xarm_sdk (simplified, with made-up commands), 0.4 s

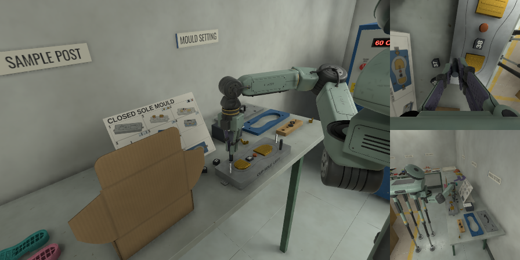R 602 36 94, 0 0 -100, -98 -18 0, 14. Base. Camera 116 555 531, 73 -52 -44, -62 -78 -9
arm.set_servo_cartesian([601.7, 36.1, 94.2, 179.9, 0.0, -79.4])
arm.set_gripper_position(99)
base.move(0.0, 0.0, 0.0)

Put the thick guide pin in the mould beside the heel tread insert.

arm.set_servo_cartesian([601.6, 36.3, 86.6, 180.0, 0.0, -79.4])
arm.set_gripper_position(51)
base.move(0.1, -0.2, 0.0)
